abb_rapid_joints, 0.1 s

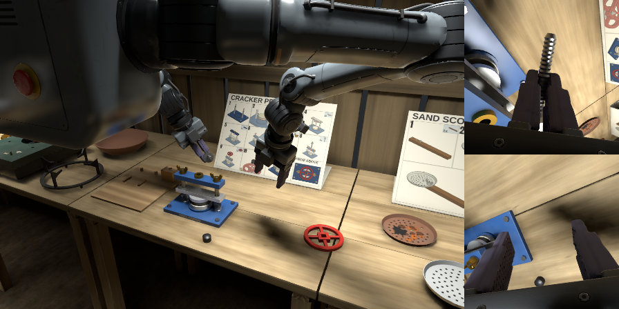R joints 83 66 -112 128 -45 -25 -25, 391 -230 165, 29 23 -93, -23 -92 -31, 64. L joints 69 32 -95 106 -49 -28 21, 463 12 147, 28 -38 -88, 71 -53 46, 11. Torso joints 764. Base. Camera -368 -486 595, 82 40 -42, 43 -90 -2
T_ROB_R: MoveAbsJ [82.5,66.1,-111.7,127.7,-45.4,-25.4,-24.6], vmax, fine, tool0;
T_ROB_R: g_MoveTo 63.9;
T_ROB_L: MoveAbsJ [69.2,31.7,-95.3,105.6,-48.5,-27.7,21.1], vmax, fine, tool0;
T_ROB_L: g_MoveTo 10.6;
Set_torso [764.3];
Set_base [0.0,0.0,0.0];

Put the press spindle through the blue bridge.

T_ROB_R: MoveAbsJ [85.4,66.9,-109.0,133.1,-44.9,-22.5,-22.3], vmax, fine, tool0;
T_ROB_L: MoveAbsJ [65.8,36.7,-90.8,112.9,-44.6,-29.1,31.8], vmax, fine, tool0;
T_ROB_L: g_MoveTo 0.3;
Set_base [0.0,0.1,0.0];
